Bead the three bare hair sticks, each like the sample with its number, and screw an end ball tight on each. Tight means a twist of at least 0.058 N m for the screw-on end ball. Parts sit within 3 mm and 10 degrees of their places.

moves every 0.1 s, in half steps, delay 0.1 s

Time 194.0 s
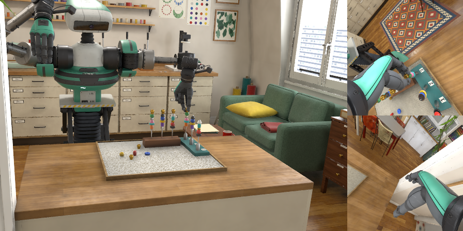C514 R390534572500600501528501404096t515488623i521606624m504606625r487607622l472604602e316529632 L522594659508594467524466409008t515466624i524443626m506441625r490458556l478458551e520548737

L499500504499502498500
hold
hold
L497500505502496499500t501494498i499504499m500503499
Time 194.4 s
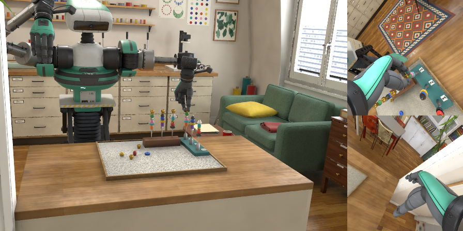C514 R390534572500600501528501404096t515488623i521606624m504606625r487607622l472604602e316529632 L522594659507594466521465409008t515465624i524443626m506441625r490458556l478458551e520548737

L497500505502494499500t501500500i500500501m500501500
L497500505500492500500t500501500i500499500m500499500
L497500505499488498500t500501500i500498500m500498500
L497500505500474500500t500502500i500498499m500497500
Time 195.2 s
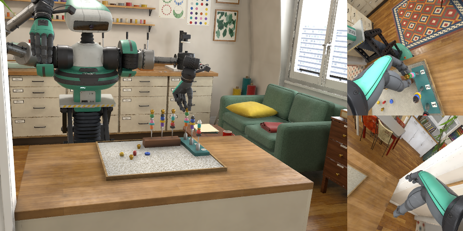C514 R390534572500600501528501404096t515488623i521606624m504606625r487607622l472604602e316529632 L522594660521594473558466426021t515472625i525436626m506435625r490458557l478459552e520548736

L496500499498382501500i499499500l500501503
L496500499498382501500l501503504
L498500499499382498500r500500502l501502503
L499502498500382500500r500500502l501501504
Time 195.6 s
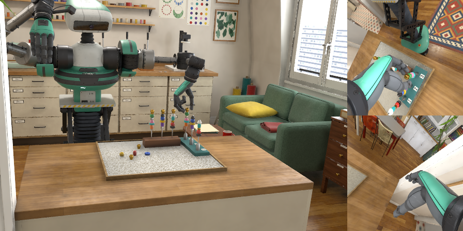C514 R390534572500600501528501404096t515488623i521606624m504606625r487607622l472604602e316529632 L522594659534594497593466491025t515473625i523434626m506434625r490460563l479461556e519548739

L501502496498382501500r500500502
L501500498498382499500r500500502
L502500499499382498500
L502502501499384498500
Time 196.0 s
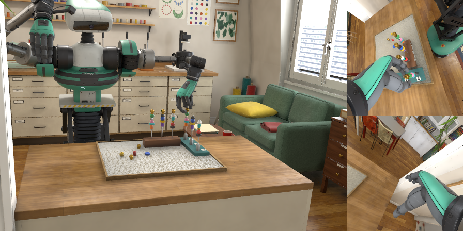C514 R390534572500600501528501404096t515488623i521606624m504606625r487607622l472604602e316529632 L522594659526594523570465563024t515473625i523433626m506434625r490460566l479461559e518547746

L504502499498384499500
L504500501498382499500
Re516502491 L505500503498382501500e502510493
L505500505500382500500
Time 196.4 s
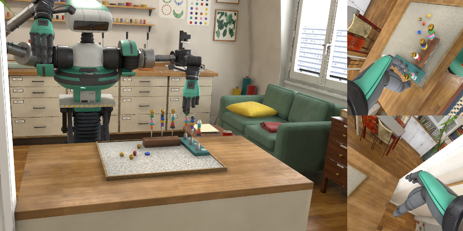C514 R390534572500600501528501404096t515488623i521606624m504606625r487607622l472604602e316529632 L522594659501594535502465594024t515473625i523433626m506434625r490460566l479461560e517545752

L505500505500382500500
L505500505499382498500
L504502505499382498500
L502502508500382500500
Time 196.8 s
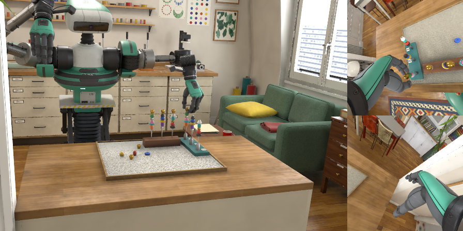C514 R390534572500600501528501404096t515488623i521606624m504606625r487607622l472604602e316529632 L522594659476594524432466565024t515473625i523433626m506434625r490460566l479461560e516546753

L502502508500382500500
L500502508502382499500
L500500508502382499500
L498502509500382500500e515510436
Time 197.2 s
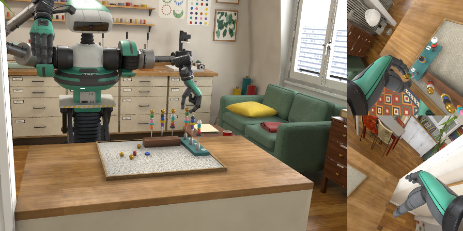C514 R390534572500600501528501404096t515488623i521606624m504606625r487607622l472604602e316529632 L522594659466594498406466495024t515473625i523433626m506434625r490460566l479461560e517546749

L496502509500382500500e514508436
L494502508500382500500e512506437
L494502508502386499500t500496500i500504500m500503500e510508439
L495500505502408501500t500493500i500506500m500505500
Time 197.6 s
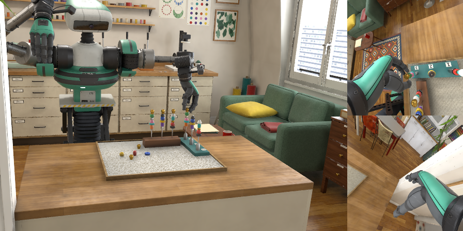C514 R390534572500600501528501404096t515488623i521606624m504606625r487607622l472604602e316528632 L522594660479594473439466428024t515473625i523434626m506434625r490460566l479461560e519547742

L497500505501434502500m500505500
L499502504500466500500t500494500i500506500m500505500
L499502504500490500500t500494500i500506500m500505500
L499502504500504500500t500499500i500506500m500503500
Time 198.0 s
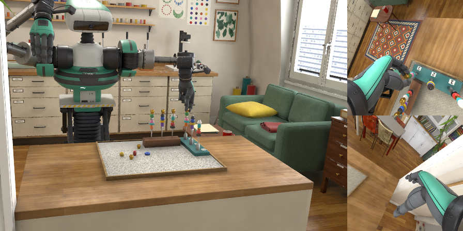C514 R390534572500600501528501404096t515488623i521606624m504606625r487607622l472604602e316528632 L522594659491594468472466410013t515467625i524440626m506440626r490460566l479461560e519547739

L499502502t501494498i500503499m500502499
L499502502500506500500t501488496i499504498m500504498r500500498l500499498
L499502502500508500500t502481493i498506496m499506496r500500497l500500497
L501502502500524500500i498507497m499507497l501500497
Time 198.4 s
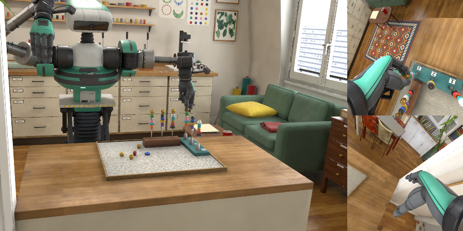C514 R390534572500600501528501404096t515488623i521606624m504606625r487607622l472604602e316528632 L522594659489594468469466411010t515466625i524442626m507441626r490460565l479461559e519547739

L502500501498546501500t501482494i498509497m499508497r500500497l501500497
L503500503498578501500r500500497
L504500501500604500500t501484495l500500498
L504500499500618500500r500500497l500500498
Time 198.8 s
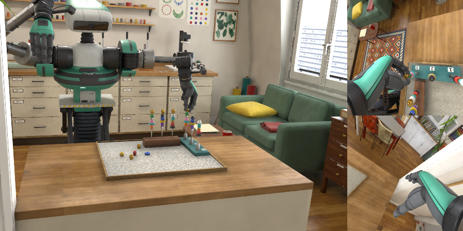C514 R390534572500600501528501404096t515488623i521606624m504606625r487607622l472604602e316528632 L522594659477594474437466430009t515465624i523442626m506441625r490460561l479461555e519547741

L501500498500622500500
L499500498500622500500t501483494r500499497l500499498
L499500496498620501500
L497500497498620501500
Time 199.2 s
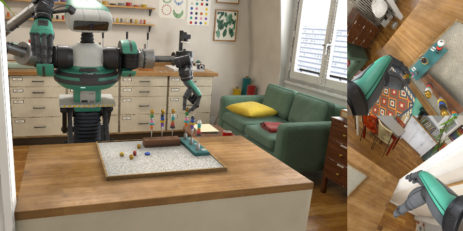C514 R390534572500600501528501404096t515488623i521606624m504606625r487607622l472604602e316528632 L522594659466594501406466500009t515465625i523442626m506441626r490460558l479460553e518546747

L495500497498620501500r499499498l500499499
L495500497498622501500
L494500500498622501500
L494500500498622501500t501483494r500498499l500499499
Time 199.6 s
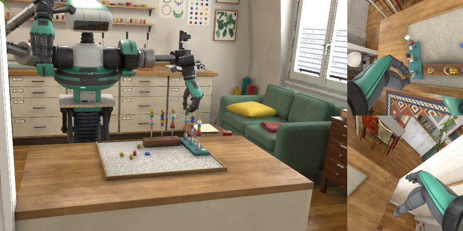C514 R390534572500600501528501404096t515488623i521606624m504606625r487607622l472604602e316528632 L522594659477594526437465570008t515465625i523442626m506441626r490459556l478459552e516545752

L492500500498620501500
L492500502498620501500
L493500504498620501500
L493500504500622500500
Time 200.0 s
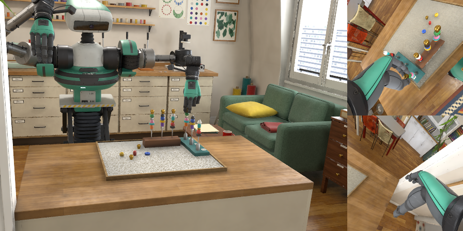C514 R390534572500600501528501404096t515488623i521606624m504606625r487607622l472604602e316528632 L522594659504594534510465593008t515465624i523442626m506441626r490457556l478458551e517545752

L493500506500622500500
L493500506500622500500
L494500508501622502500
Re517502495 L494500510501622502500e512508437
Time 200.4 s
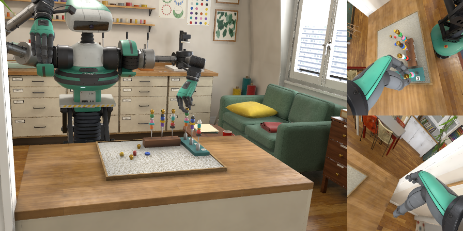C514 R390534572500600501528501404096t515488623i521606624m504606625r487607622l472604602e316528632 L522594659529594520576465554008t515465625i523442626m506442625r490457556l478458551e518546747

L496500509501622502500t499483494
L498500509500622500500
L499500511500616500500
L500500508502594499500
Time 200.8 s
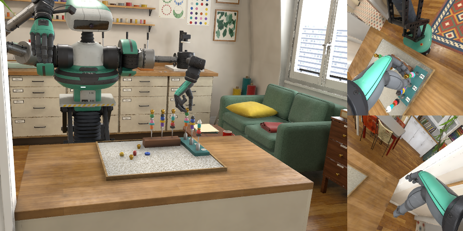C514 R390534572500600501528501404096t515488623i521606624m504606625r487607622l472604602e316528632 L522595659533594492592466479008t516465625i523442626m506442625r490457556l478458551e519547740

L500500506502572499500
L500500506502564499500
L500500508500568500500
L500500508499568498500t496484495e504500470
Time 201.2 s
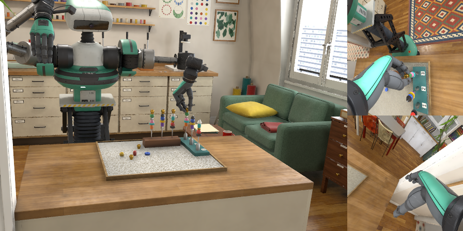C514 R390534572500600501528501404096t515488623i521606624m504606625r487607622l472604602e316528632 L522595659524594476569466436008t517465624i523441626m505443625r490457556l478458551e520548737

L500500508501566498500
L502498508501558498500t494484495
L502498506502548499500
L500500506502536499500t492485494m501506496
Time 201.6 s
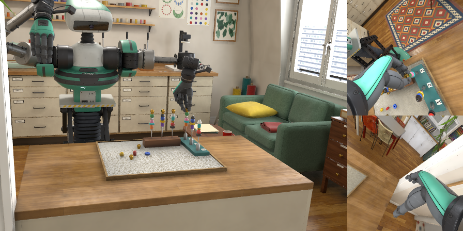C514 R390534572500600501528501404096t515488623i521606624m504606625r487607622l472604602e316529632 L522594659513594468535466413007t518464625i523441626m505443626r490457556l478458551e520547737

L500500506499526498500
L498500507499514498500
hold
hold
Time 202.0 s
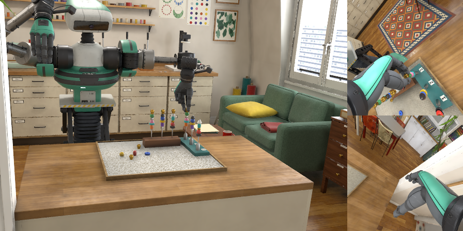C514 R390534572500600501528501404096t515488623i521606624m504606625r487607622l472604602e316528632 L522595659508594466521465409008t516464625i524442626m506441625r490457556l478458551e520547737

L497498505502498499500t497492498i499504499m500504499
L497498505500494500500t501500500i500499500m500500501
L497498505500492500500t500501500m500499500
L498500507499488498500t500501500i500499500m500498500
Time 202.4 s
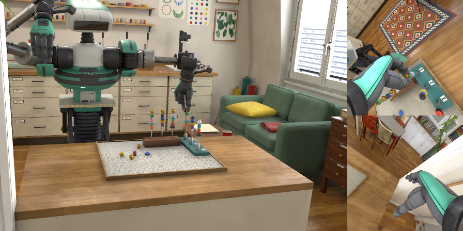C514 R390534572500600501528501404096t515488623i521606624m504606625r487607622l472604602e316529632 L522594659508594467523466409010t517466625i524441626m506441626r490457556l478458551e520547736

L497500505501478498500t500501499i500498499m500498499
L497500503500462500500t500502499m500497499
L496500501500436500500t499506499i500493499m500494499r500502504l500501503
L496500501500414500500t499507499i500495500m500495500r500501504
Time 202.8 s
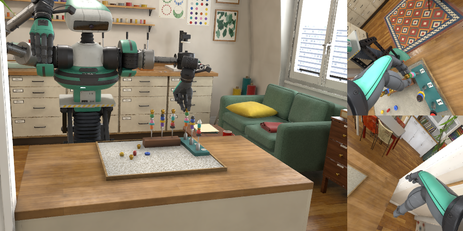C514 R390534572500600501528501404096t515488623i521606624m504606625r487607622l472604602e316528632 L522594659515594469541466415015t516468624i524438625m506438625r490457556l478458551e520548736

L496502501500404500500t499504500r500502507l501502506
L496502501500406500500t499496500i500502500m500502500r500501507l501502507
L496502501500422500500t499496500i500504500m500504500r500501506
L496500501498444501500t500495500i500504500m500504500
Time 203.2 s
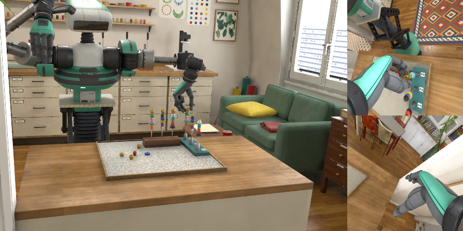C514 R390534572500600501528501404096t515488623i521606624m504606625r487607622l472604602e316529632 L522594659530594485583466456021t515471624i524435625m506435625r490459564l479461558e520548737

Lt500496500i500504500m500504500
Li500504500m500504500
L499502504500504500500t500502500i500505500m500504500
L499502504500506500500i500505500m500504500
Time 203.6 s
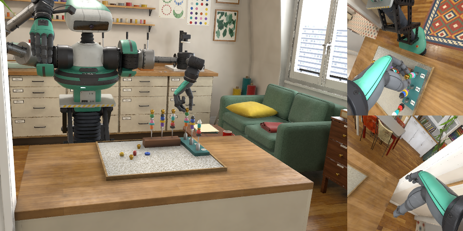C514 R390534572500600501528501404096t515488623i521606624m504606625r487607622l472604602e316529632 L522594659532594489590466472013t515468624i524440625m506440625r490460566l479461560e519548739

L499502504499506498500i500505500m500500501
L501500504499508498500t500494499i499502499m500502499l500500499
L501500504500520500500t501487497i498504498m500504498r500500497l500500497
L501500504500532500500t501485496i498505497m499506497l501500497
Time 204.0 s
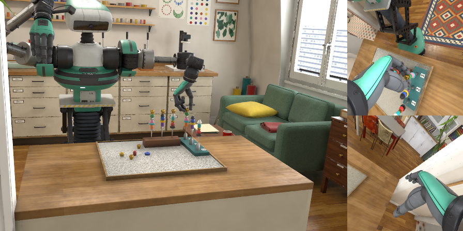C514 R389534572500600501528501404096t515488623i521606624m504606625r487607622l472604602e316529632 L522594660532594488588465467012t515469624i524442626m506441625r490460566l479461560e519548739

L501502504500540500500t501490498i499505498m499505498r500500497
L499500504500544500500i499506498r500500497l501499497
L499500504500554500500t499491498m500505498
L502502506500564500500t498490497i499507498r500500497e504498468
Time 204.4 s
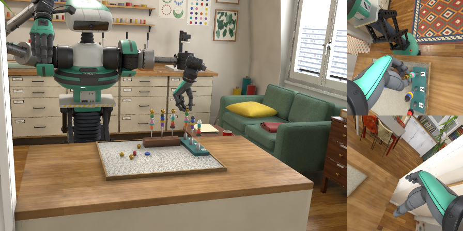C514 R390534572500600501528501404096t515488623i521606624m504606625r487607622l472604602e316528632 L522594659528594479575466443010t517467624i524441625m506442625r490460562l479461556e520548737

L502502506500566500500t497490497r500500497l500500498
L504500505500564500500t496491497m500503498l500500498
L502500506500558500500
L501500504500548500500t495491497m500504498r500499498l500499498
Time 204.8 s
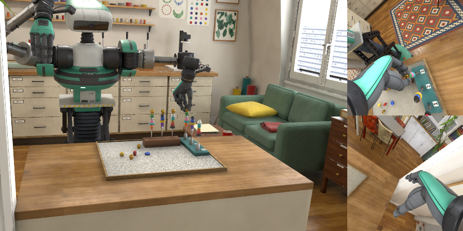C514 R390534572500600501528501404096t515488623i521606624m504606625r487607622l472604602e316528632 L522594659516594469543466416008t518466624i524442625m505443625r490460559l479460553e520547737

L501500504500536500500t494490497
L499500504500526500500t493488496i498508497m501505498r500499498
Li498509497m501506497r500499499l500499499
Lt491489496
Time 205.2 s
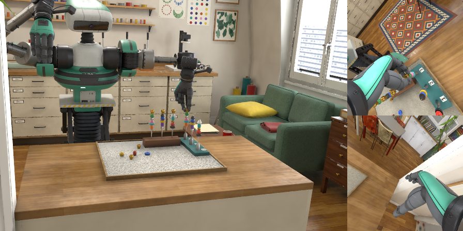C514 R390534572500600501528501404096t515488623i521606624m504606625r487607622l472604602e316528632 L522595659508594466522466409007t520465624i524442625m506443625r490459557l479459552e520547737

Lm500505497r499499499
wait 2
L499498504500498500500t495494498i499504499m500503499
L499498504500496500500t501500500i500499500m501500500r501500500
Lt500501500m500499500
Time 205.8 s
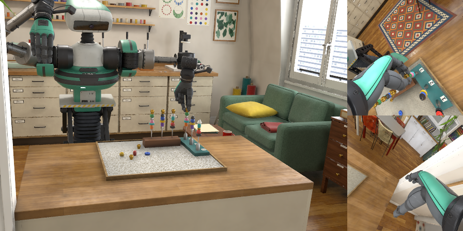C514 R390534572500600501528501404096t515488623i521606624m504606625r487607622l472604602e316528632 L522594659508594467523466409008t520465624i524441626m505442625r490458556l478458551e520547737

L499498504500498500500t500502500i500499500m500498500
Lt499502500i500498500m500498500
Lt499503500i500497500m500498500
Lt497506500i500493499m500493499r499500503l500501503
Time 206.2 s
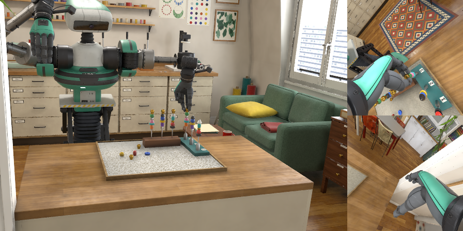C514 R390534572500600501528501404096t515488623i521606624m504606625r487607622l472604602e316528632 L522594660509594467525466409013t521467624i524439626m506439626r491458556l478458551e520547737

Lt496506500r499501504
Lt496504501i500496500m501495500r500503505l500502506
Lt497501500i500499500m501499500r500501506
L497494503499498498500i500501500l500500503
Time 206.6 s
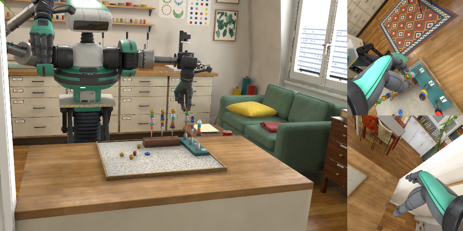C514 R390534572500600501528501404096t515488623i521606624m504606625r487607622l472604602e316528632 L522594659509594467524466409025t517473625i524433625m506433625r490460561l478460555e520547737

L496482501500496500500m500501500r500499503l501500502
L490464494500486500500r500500502l501500502
L482452486500470500500l501501502
L470456475502450499500e502490439
